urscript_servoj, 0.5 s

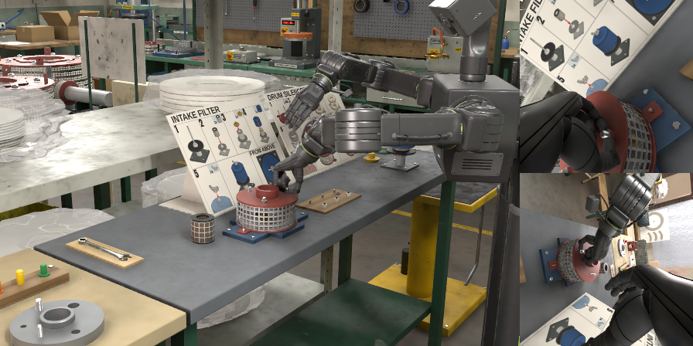R joints 95 59 -79 124 82 -57 -21, 491 -125 231, 53 -8 -84, 16 99 0, 72, tips 13 -3 104, 18 82 105, 4 81 105, -11 82 102, -23 82 89. L joints 96 35 -105 117 50 -67 64, 506 60 82, 7 16 -98, -90 44 1, 2, tips 14 -29 90, 16 -51 90, 5 -37 61, -8 -34 54, -18 -33 49. Torso joints 644. Base. Camera 389 1690 614, 11 -95 -28, -99 -12 1
servoj([1.6655, 1.0267, -1.3813, 2.1717, 1.4337, -0.9927, -0.3738]) # right
rq_move(26) # right
set_thumb([0.013, -0.003, 0.104]) # right
set_index([0.018, 0.082, 0.105]) # right
set_middle([0.004, 0.081, 0.105]) # right
set_ring([-0.011, 0.082, 0.102]) # right
set_little([-0.023, 0.082, 0.089]) # right
servoj([1.6759, 0.6070, -1.8364, 2.0390, 0.8801, -1.1708, 1.1203]) # left
rq_move(248) # left
set_thumb([0.014, -0.029, 0.090]) # left
set_index([0.016, -0.051, 0.090]) # left
set_middle([0.005, -0.037, 0.061]) # left
set_ring([-0.008, -0.034, 0.054]) # left
set_little([-0.018, -0.033, 0.049]) # left
set_torso([0.644])
set_base([0.000, 0.000, 0.0000])

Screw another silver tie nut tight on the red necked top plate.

servoj([1.6669, 1.0279, -1.3800, 2.1724, 1.4360, -0.9934, -0.3744]) # right
rq_move(27) # right
set_thumb([0.013, -0.004, 0.104]) # right
set_index([0.018, 0.082, 0.104]) # right
set_middle([0.004, 0.082, 0.105]) # right
set_ring([-0.010, 0.081, 0.102]) # right
servoj([1.7157, 0.7189, -1.8894, 1.8892, 1.5130, -0.6683, -0.1673]) # left
rq_move(255) # left
set_thumb([0.016, -0.044, 0.082]) # left
set_index([0.017, -0.041, 0.085]) # left
set_middle([0.005, -0.037, 0.056]) # left
set_ring([-0.008, -0.034, 0.050]) # left
set_little([-0.018, -0.033, 0.045]) # left
set_base([0.000, 0.000, -0.0001])
